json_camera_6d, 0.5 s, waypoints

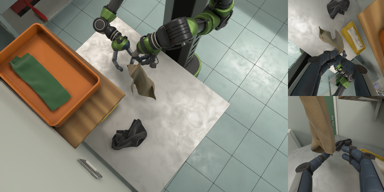R -90 -141 1230, 22 97 -8, -98 21 -6, 28, tips 0 -23 145, 12 22 146, -12 22 147. L -8 -144 1011, -24 30 92, -97 1 -25, 0, tips 0 6 145, 12 -4 148, -12 -3 147. Base. Camera 2141, 0 -28 -96
{"right": {"position": [-0.090, -0.141, 1.230], "rotation": [0.038, -0.088, -0.995, -0.976, 0.212, -0.056], "gripper": 0.028, "thumb": [0.000, -0.023, 0.145], "index": [0.012, 0.022, 0.146], "middle": [-0.012, 0.022, 0.147]}, "left": {"position": [-0.008, -0.144, 1.011], "rotation": [0.086, 0.955, -0.283, -0.967, 0.012, -0.255], "gripper": 0.000, "thumb": [0.000, 0.006, 0.145], "index": [0.012, -0.004, 0.148], "middle": [-0.012, -0.003, 0.147]}, "base": [0.000, 0.000, 0.000]}

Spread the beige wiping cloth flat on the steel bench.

{"right": {"position": [-0.094, -0.141, 1.232], "rotation": [0.040, -0.079, -0.996, -0.973, 0.225, -0.057], "gripper": 0.028, "thumb": [0.000, -0.023, 0.145], "index": [0.012, 0.022, 0.146], "middle": [-0.012, 0.022, 0.147]}, "left": {"position": [-0.009, -0.144, 1.011], "rotation": [0.086, 0.955, -0.283, -0.967, 0.012, -0.255], "gripper": 0.000, "thumb": [0.000, -0.019, 0.130], "index": [0.012, 0.017, 0.136], "middle": [-0.012, 0.018, 0.135]}, "base": [0.000, 0.000, 0.000]}
